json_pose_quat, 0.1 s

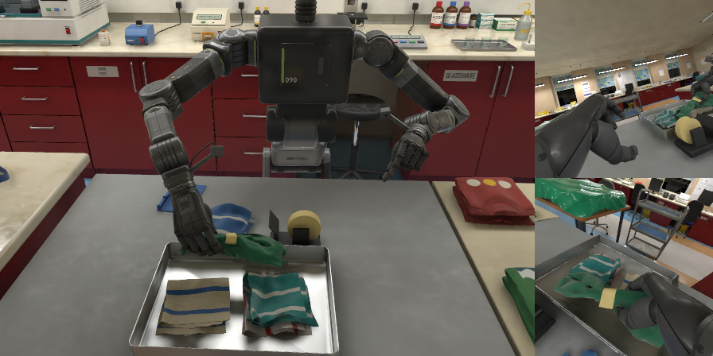R 669 -213 887, -9 36 -93, 99 16 -4, 0, tips 19 42 122, 21 60 124, 4 53 127, -12 50 121, -28 52 109. L 481 194 966, 57 -53 -63, -74 0 -67, 37, tips 15 -11 124, 15 -83 125, 7 -43 74, -10 -40 66, -21 -39 59. Base. Camera 1451 -80 1520, -86 -2 -51, -2 100 0
{"right": {"position": [0.669, -0.213, 0.887], "rotation": [0.157, -0.639, -0.745, -0.110], "gripper": 0.000, "thumb": [0.019, 0.042, 0.122], "index": [0.021, 0.060, 0.124], "middle": [0.004, 0.053, 0.127], "ring": [-0.012, 0.050, 0.121], "little": [-0.028, 0.052, 0.109]}, "left": {"position": [0.481, 0.194, 0.966], "rotation": [0.063, -0.563, 0.705, -0.426], "gripper": 0.037, "thumb": [0.015, -0.011, 0.124], "index": [0.015, -0.083, 0.125], "middle": [0.007, -0.043, 0.074], "ring": [-0.010, -0.040, 0.066], "little": [-0.021, -0.039, 0.059]}, "base": [0.000, 0.000, 0.000]}

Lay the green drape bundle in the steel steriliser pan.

{"right": {"position": [0.669, -0.214, 0.884], "rotation": [0.158, -0.639, -0.745, -0.110], "thumb": [0.017, 0.051, 0.119], "index": [0.021, 0.054, 0.123], "middle": [0.005, 0.043, 0.122], "ring": [-0.012, 0.051, 0.121]}, "left": {"ring": [-0.010, -0.039, 0.065], "little": [-0.021, -0.039, 0.060]}}
